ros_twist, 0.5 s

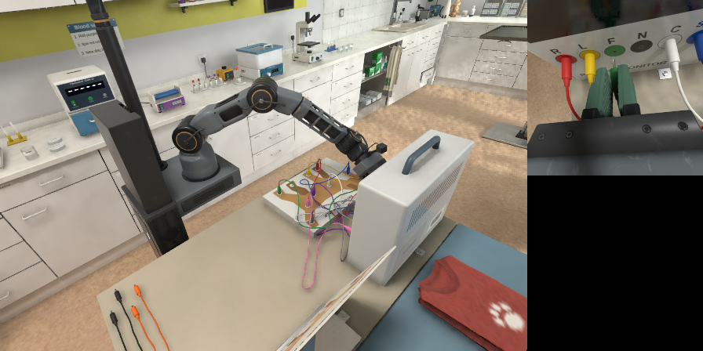R 444 -579 118, -1 -85 -53, -100 1 0, 11. Base. Camera -299 -886 699, 49 65 -58, 75 -65 -8

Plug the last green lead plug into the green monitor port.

twist: {linear: {x: -0.005, y: -0.015, z: -0.002}, angular: {x: 0.00, y: 0.00, z: 0.00}}
gripper: {position: 0.000}
cmd_vel: {linear: {x: 0.000, y: 0.000}, angular: {z: 0.000}}
